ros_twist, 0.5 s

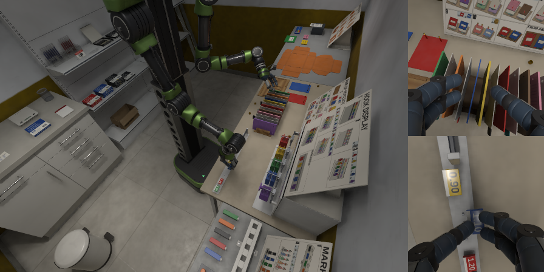R 496 -179 59, 16 4 -99, 97 20 16, 6, tips 0 -11 145, 12 12 147, -12 12 147. L 430 399 215, 60 22 -77, 34 -94 0, 36, tips 0 27 145, 12 -26 147, -12 -26 147. Base. Camera 825 -608 996, -49 41 -77, 74 66 -12

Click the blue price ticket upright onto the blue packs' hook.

right_twist: {linear: {x: 0.048, y: 0.007, z: 0.046}, angular: {x: 0.15, y: -0.67, z: 0.00}}
right_gripper: {position: 0.000}
right_thumb: {thumb_x: 0.000, thumb_y: 0.000, thumb_z: 0.000}
right_index: {index_x: 0.000, index_y: 0.000, index_z: 0.000}
right_middle: {middle_x: 0.000, middle_y: 0.000, middle_z: 0.000}
left_twist: {linear: {x: -0.001, y: 0.000, z: 0.000}, angular: {x: 0.00, y: 0.00, z: 0.00}}
left_gripper: {position: 0.036}
left_thumb: {thumb_x: 0.000, thumb_y: 0.000, thumb_z: 0.000}
left_index: {index_x: 0.000, index_y: 0.000, index_z: 0.000}
left_middle: {middle_x: 0.000, middle_y: 0.000, middle_z: 0.000}
cmd_vel: {linear: {x: 0.000, y: 0.000}, angular: {z: 0.000}}
